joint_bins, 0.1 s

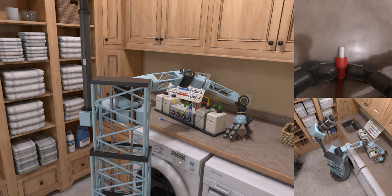R joints 36 86 -60 58 -133 -66 -11, 402 -769 965, -34 -6 -94, -36 93 8, 10, tips 0 -21 156, 30 111 167, 0 13 159, -30 120 161. Torso joints 729. Base. Camera -1172 -322 1669, 95 16 -27, 18 -98 2

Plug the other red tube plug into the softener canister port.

128 128 128 128 128 128 128 0 128 128 128 128 126 129 128 128 128 128 128 128 128 128 128 128
